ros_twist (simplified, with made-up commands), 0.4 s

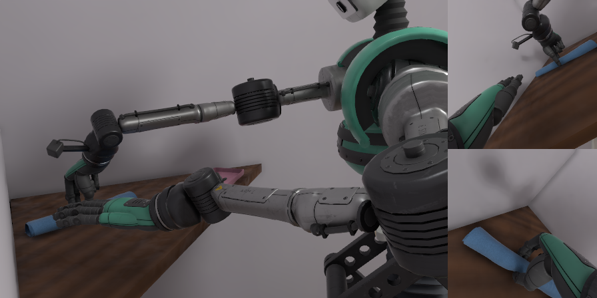R 679 30 899, -1 -1 -100, 84 -54 0, 23, tips 14 21 125, 24 59 126, 7 60 127, -9 41 57, -21 41 52. L 503 251 917, 47 -10 -88, -87 12 -48, 30, tips 55 -104 75, 27 -143 97, 5 -153 102, -18 -145 97, -40 -123 85. Base. Camera 178 890 1234, 20 -96 -21, -98 -20 -2

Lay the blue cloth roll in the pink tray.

right_twist: {linear: {x: 0.001, y: 0.000, z: 0.009}, angular: {x: 0.00, y: 0.00, z: 0.00}}
right_gripper: {position: 0.008}
right_thumb: {thumb_x: 0.000, thumb_y: 0.000, thumb_z: 0.000}
right_index: {index_x: 0.000, index_y: 0.000, index_z: 0.000}
right_middle: {middle_x: 0.000, middle_y: 0.000, middle_z: 0.000}
right_ring: {ring_x: -0.002, ring_y: 0.004, ring_z: -0.003}
right_little: {little_x: 0.000, little_y: 0.000, little_z: 0.000}
left_twist: {linear: {x: 0.000, y: 0.000, z: 0.000}, angular: {x: 0.00, y: 0.00, z: 0.00}}
left_gripper: {position: 0.030}
left_thumb: {thumb_x: 0.000, thumb_y: 0.000, thumb_z: 0.000}
left_index: {index_x: 0.000, index_y: 0.000, index_z: 0.000}
left_middle: {middle_x: 0.000, middle_y: 0.000, middle_z: 0.000}
left_ring: {ring_x: 0.000, ring_y: 0.000, ring_z: 0.000}
left_little: {little_x: 0.000, little_y: 0.000, little_z: 0.000}
cmd_vel: {linear: {x: 0.000, y: 0.000}, angular: {z: 0.000}}
